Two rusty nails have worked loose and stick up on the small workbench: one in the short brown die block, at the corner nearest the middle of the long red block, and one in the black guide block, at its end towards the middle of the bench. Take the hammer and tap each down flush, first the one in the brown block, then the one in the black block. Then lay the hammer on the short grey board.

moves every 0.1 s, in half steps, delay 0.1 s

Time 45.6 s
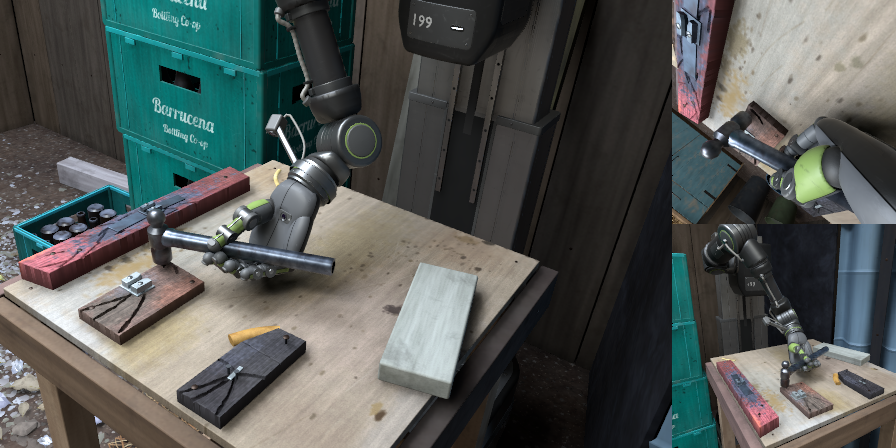C531 R476593404432487428487599495001t517542612i525564613m506554611r489556610l473561599e489509466

R511402504
R495584503495502471500
R484720499484502424500r500499500
R491630504493500457500e463572491
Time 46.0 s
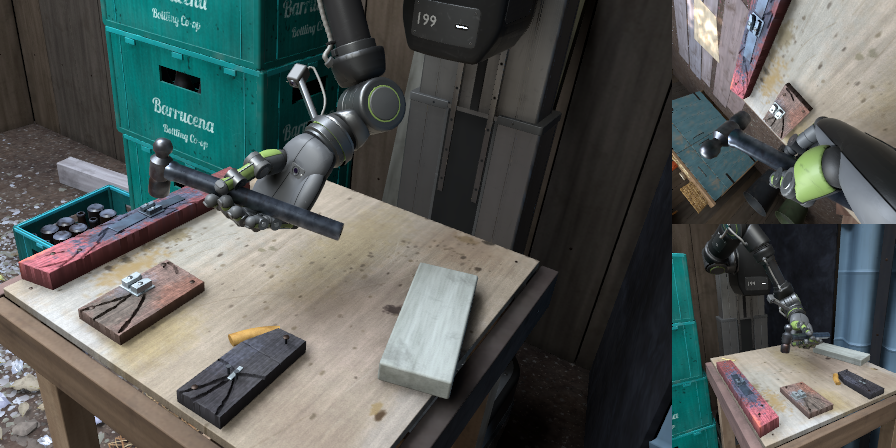C531 R477587404433484428481598496002t517541612i526564613m506554611r489557610l473561599e494499467

R506400504508498536500e536438505
R518298500514498567500t504523489r500501500l499498500e562382515
R516366501510500544500e542430513
R501528502500500491500e494516496
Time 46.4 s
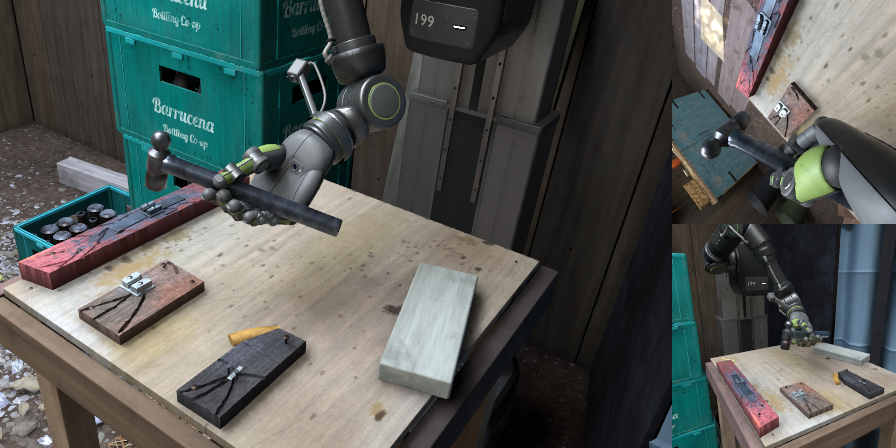C531 R478574404436477427467594499002t517542612i526565613m506554611r489556610l473562599e495497467

R485682501488500437500t503520490i497482494r500499500l500498500e444602484
R486688504487502435500e445610486
R500492504502500504500e504494500
R515312499512498563500r500501500l501497500e558392515
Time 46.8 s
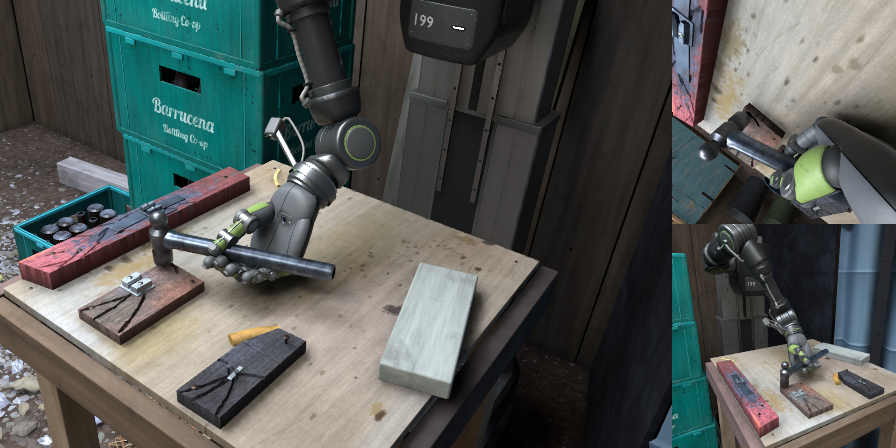C531 R475600404431491428495600493002t516540611i526562612m506554611r489556610l473562599e489510466

R517324499512498558500t503519491i497482494r500502500l500498500
R508456503505502515500
R489628501493502457500r500499500l499500500
R484718503485502425500l500499500e433624485
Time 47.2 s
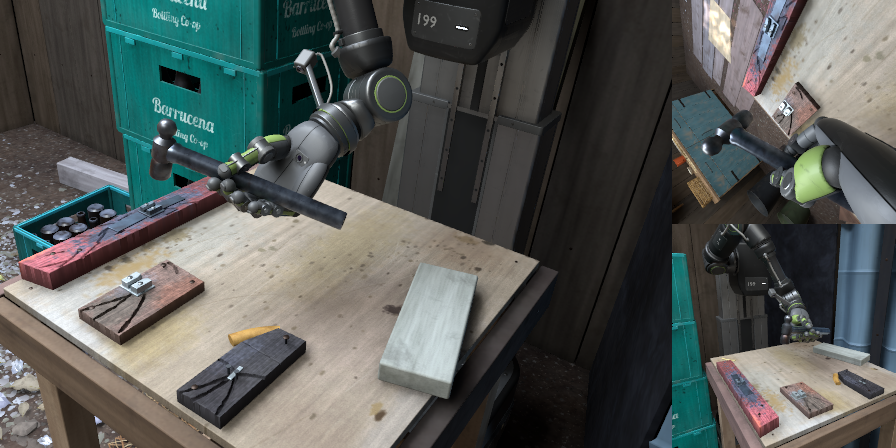C531 R478577404435479427470595499001t517542611i525564613m506554611r489557610l473560599e497496468

R494612507493500461500e470562492
R510438502505498520500r500501500l500502500e521460501
R517402503507498530500t505525489i499488496l500498500e529440504
R509446500503500516500t502520491i499483495
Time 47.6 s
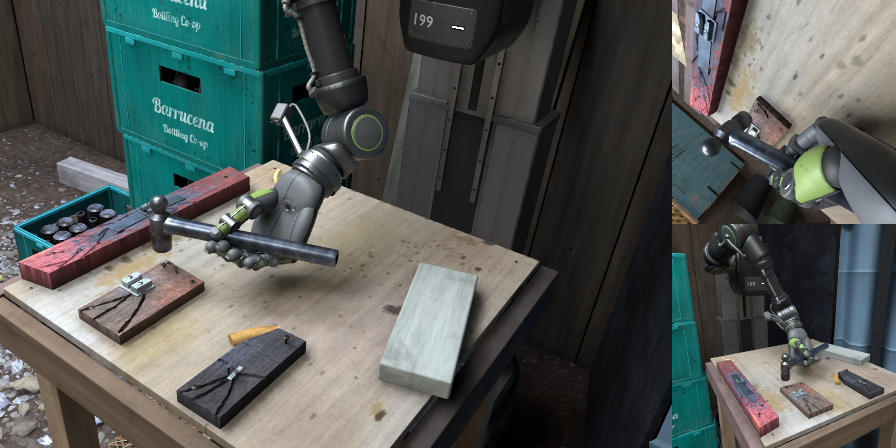C531 R477591404432486427485599496001t518541611i524563613m506554611r489556610l473561599e491507466

Rr500499500
Rl499499500
R500496500
Rr500501500
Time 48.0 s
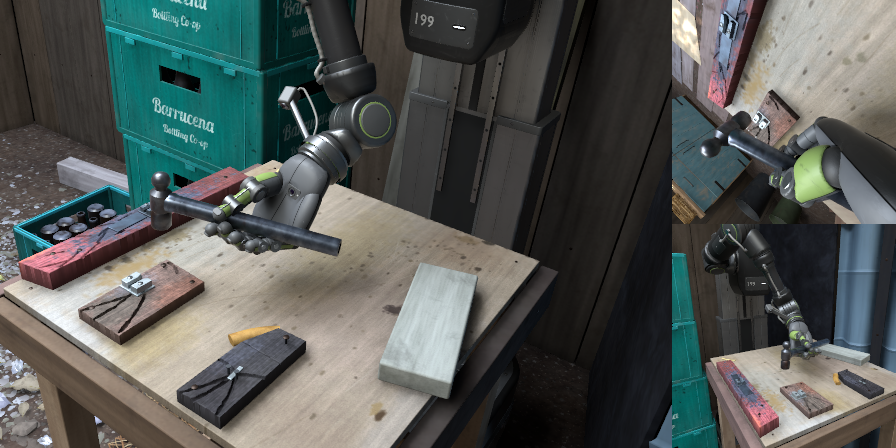C531 R477588404433485428482598497002t518541611i525566613m506554611r489556610l473561599e493503466

R504492503
R503482501500500504500
R501466497500500509500r500499500
R500446496500498513500
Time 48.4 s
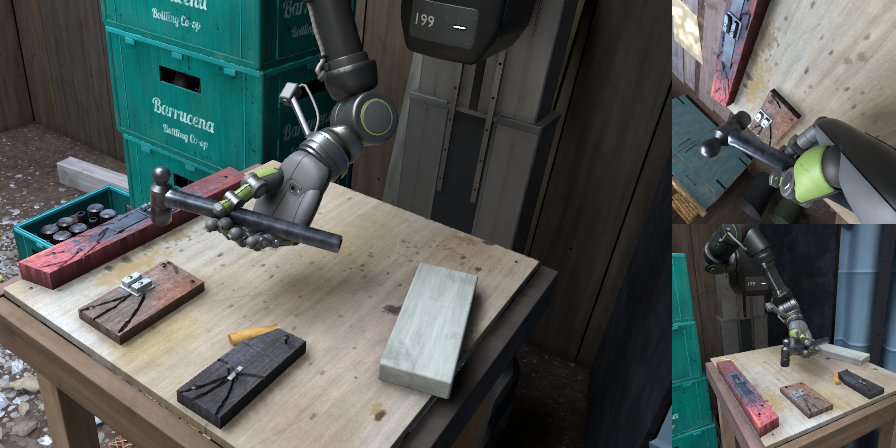C531 R477586404433484428480598496002t518541611i525566613m506554611r489557610l473561599e493502466

R501436497501498515500
R502440499501500515500r500501500
R502476499500500504500
R493602499495500461500e467554491
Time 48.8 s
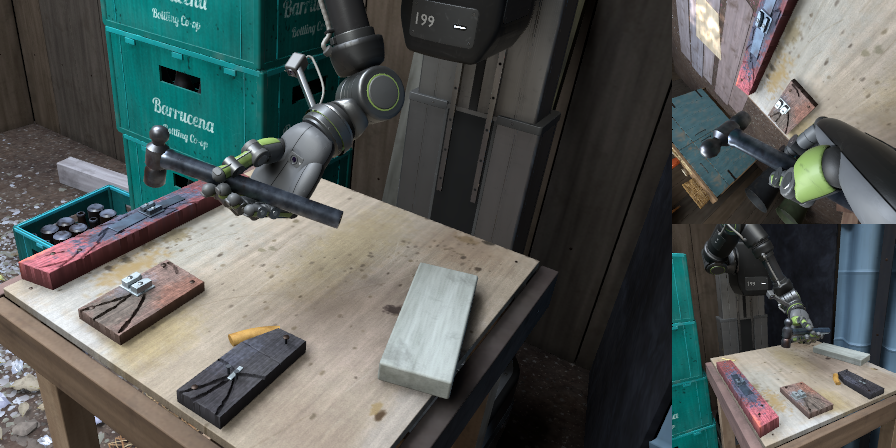C531 R477575403435478427472596496002t518541612i525565613m506554611r489556610l473561599e495496469

R487710502491500425500r500499500l500499500e431618490
R494590505499500470500e475548494
R507366501507500548500e546422509
R518302500507498567500t504525489i498484495r500501500e566390513
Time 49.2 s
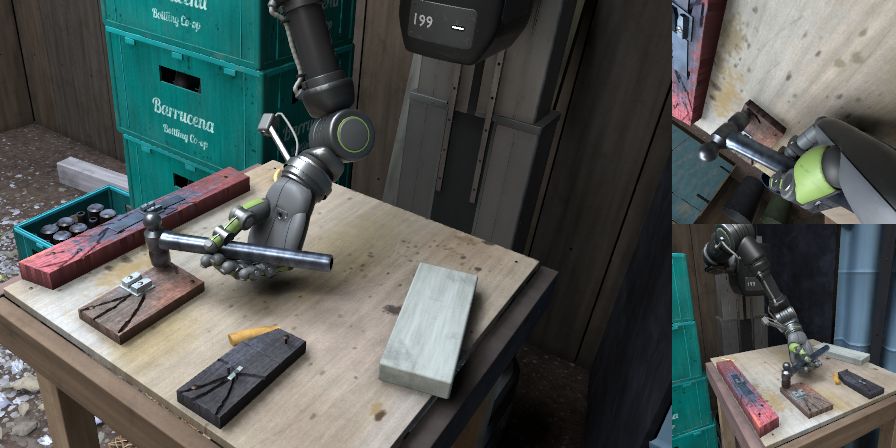C531 R475594403432491427494600494003t517540612i525564613m506554611r489556610l473561599e488508467

R516394506
R497568504498500477500
R482714500493500424500t504523489r500499500
R486650504496502449500e454584491
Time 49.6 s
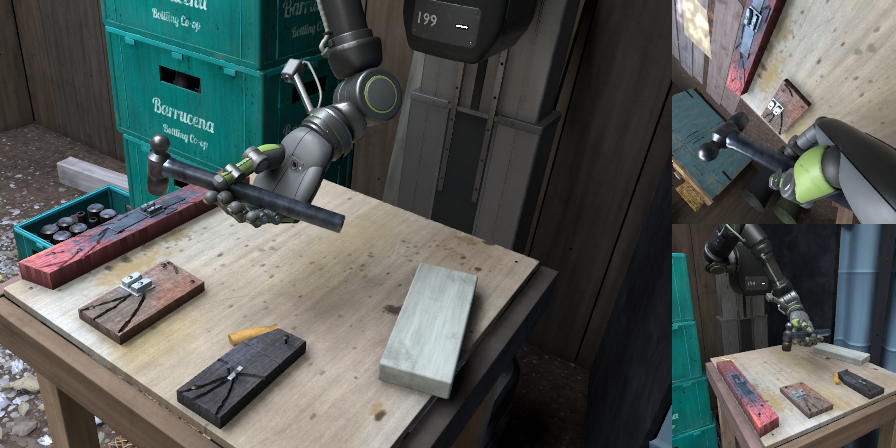C531 R477584403433485427484599494003t517540612i525564613m506554611r489557610l473561599e494497469

R504428503504500527500e532454502
R521300501508498569500r500501500e571388510
R519352502506500550500
R502512504501502497500
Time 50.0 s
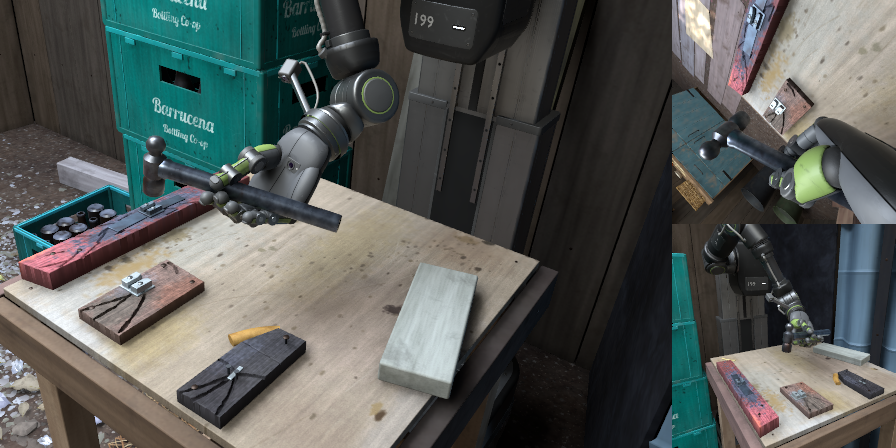C531 R477574403436478426472596496002t517541612i526564613m506554611r489556610l473561599e494496468

R484670499494502441500t503522490i497482494r500499500l501499500
R484700503493500430500e435612489
R500518504499500494500e499506498
R515320499505500562500t503521490r500501500l500499500e562398510
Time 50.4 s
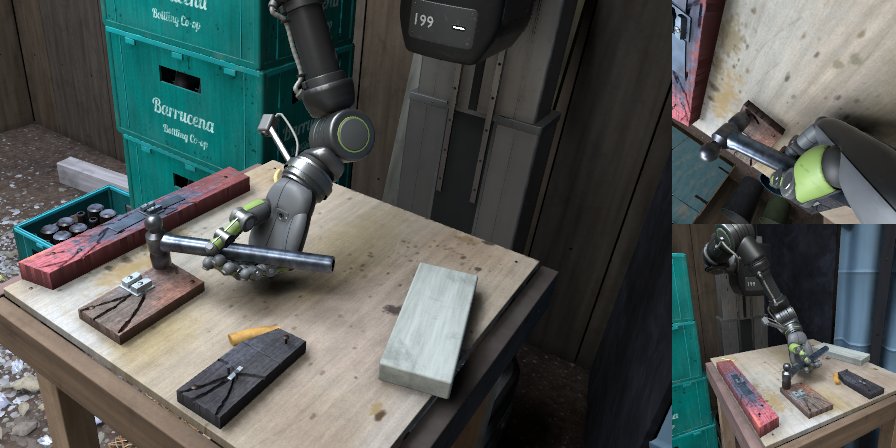C531 R474600403431495427501600493002t515539612i523562612m506554611r489556611l474563599e488508467

R518316500506500564500t504521490l499499500e562400515
R508442503503500521500t502519491
R491612500497500461500r500499500
R480720500492500422500l500499500e425626487
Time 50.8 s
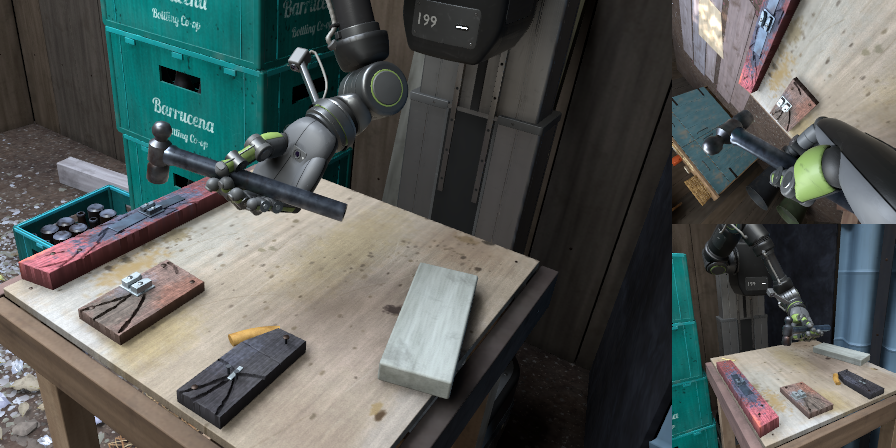C531 R477576403435479427474596495001t517542611i523565613m506554611r489557610l473561599e496494469

R494606505498500463500e468556493
R510378502504500542500r500501500e544428508
R521300501507500567500t505524489i500486496e567388515
R514376502504502542500t502520491i500482495
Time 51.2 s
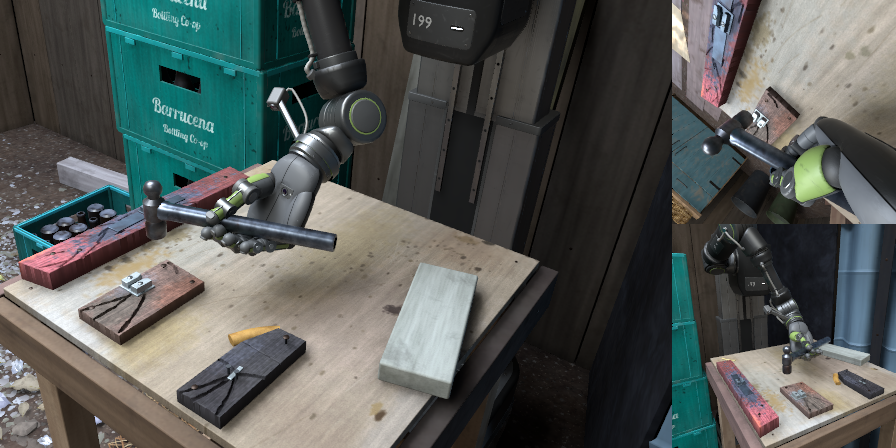C531 R476581403434482427480598494001t517542611i523564613m506554611r489556610l473561599e492502467

R498544501499500485500r500499500
R484692499493500433500t502520490l499499500
R486674504493500439500e444598489
R502466504502500513500t502521490r500501500e518476500
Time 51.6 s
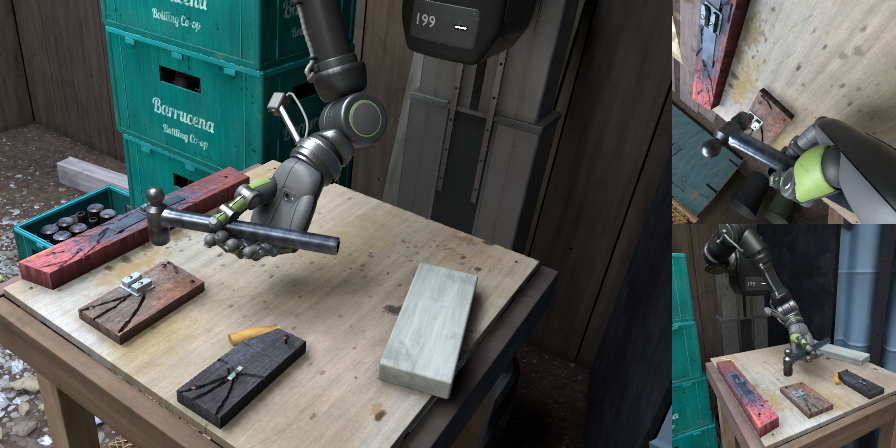C531 R475597403431494428498600494002t517541612i522566613m506554611r489556610l473561599e490504467

R518306500507498565500t504523489i500484495r500502500e568390512
R518334500507500557500e556412516
R506476504502502510500t503522490r500499500e509492500
R487642500495500452500e453578485
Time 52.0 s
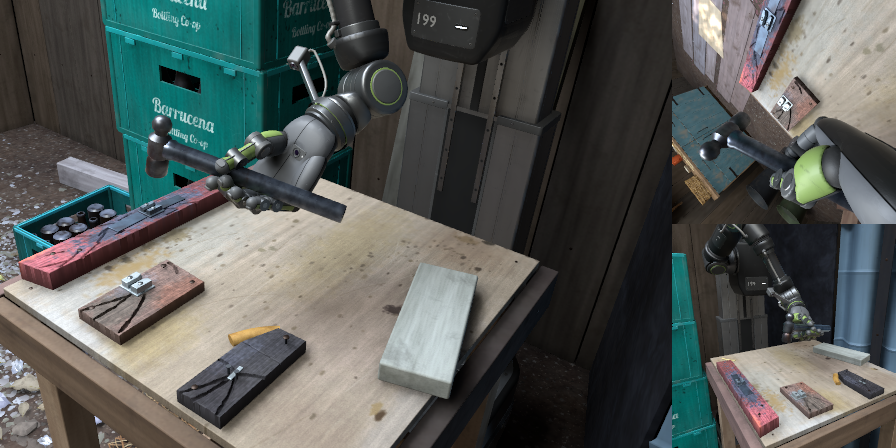C531 R478573403436477427471596496003t516540612i522565613m506554611r489558610l472561599e497494469

R481716502493500424500e426620489
R495562504499500478500e480532496
R512342501506500555500i501483495r500502500e553410510
R520302500507498567500t505526488e567392515
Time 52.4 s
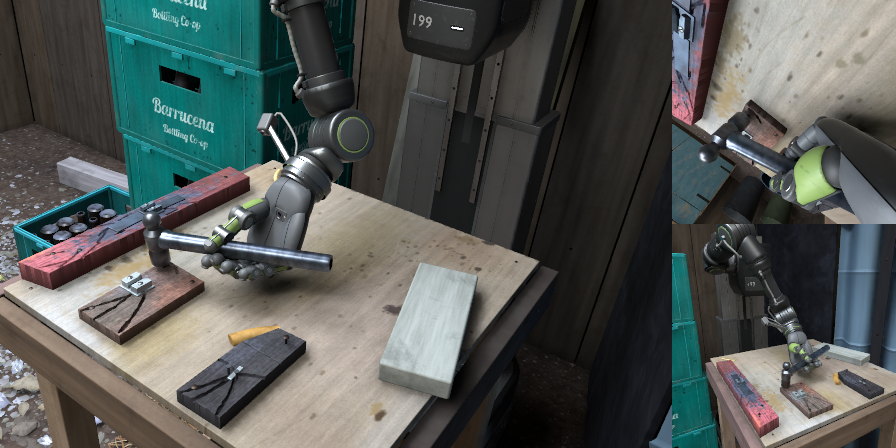C531 R475593403432490427493600493004t516539612i522564613m506554611r489556610l472561599e489507467

R512406503t504524489r500501500
R496580500498502472500r500498500
R484714499493500424500r500498500
R490658507496500444500e447590492
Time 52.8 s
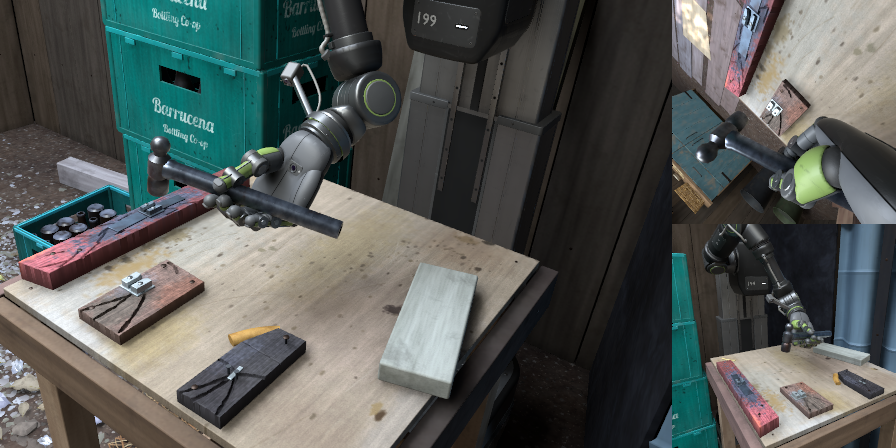C531 R477586403433486427485599495004t516539612i525564613m506554611r489557610l473562599e495497468

R503482507501500506500r500502500e513486498
R516398506504500531500t506527488i498487496e538438502
R512430501502500523500
Rr500498500
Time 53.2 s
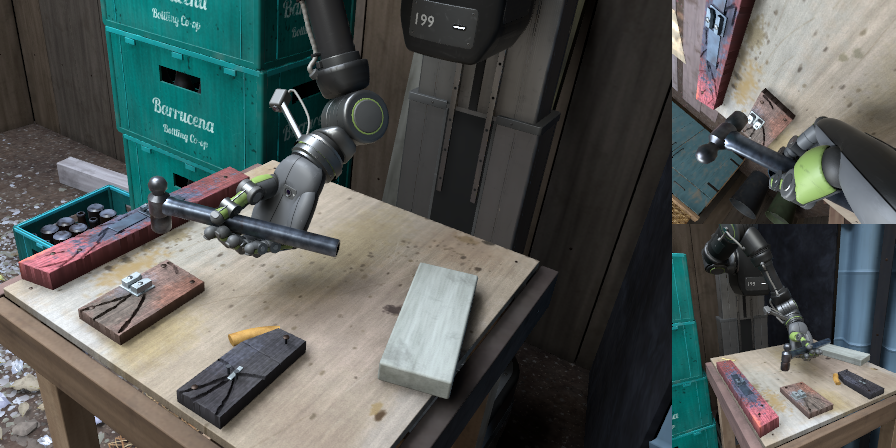C531 R477588404432488427488599494003t516539612i525563613m506554611r489557610l472561599e492502467

Rt504523489i498484495r500498499
R500498500500500500500
R504492500t503521490r500501500
R504478500498500505500r500501500
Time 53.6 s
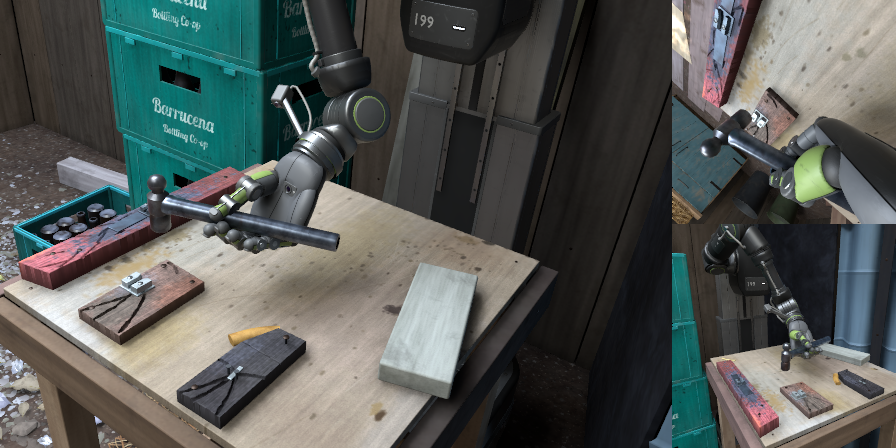C531 R476588403433487427487599495002t517541612i524565613m506554611r489556610l472561599e493501467

R503460501497500512500
R503444501495498518500
R504436500493498519500
R504442498493498519500
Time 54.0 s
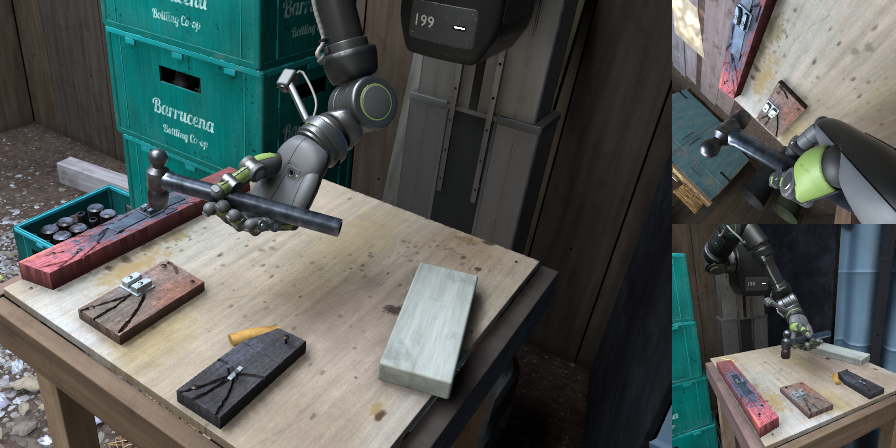C531 R477579403435480427479597492003t517541612i524566613m506554611r489556610l472561599e494498468

R500496500494500501500
R492630502493500452500e456572487
R486700507494500427500e435610489
R495538504500500487500e492518497
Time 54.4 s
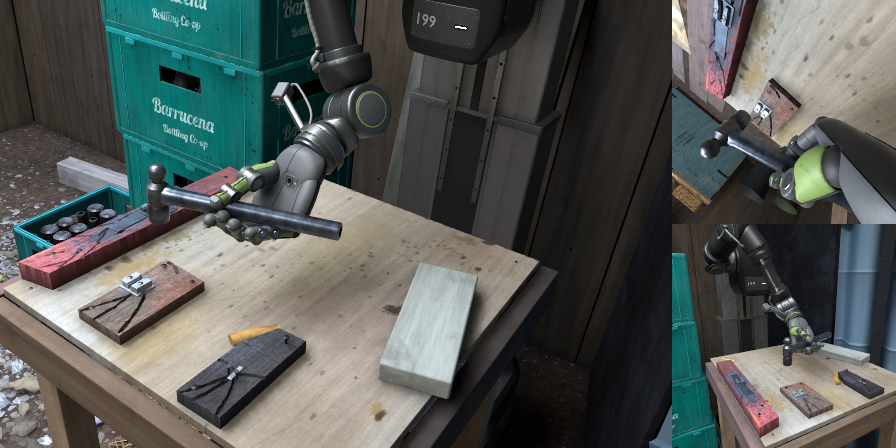C531 R476591403432487428495599487003t517541612i524565613m506554611r489557610l472561599e492500468

R511332499506500559500e559404512
R522314499506500564500t503524489e562400515
R513436505502502523500t502523489e522470505
R490616502498500459500e461564488
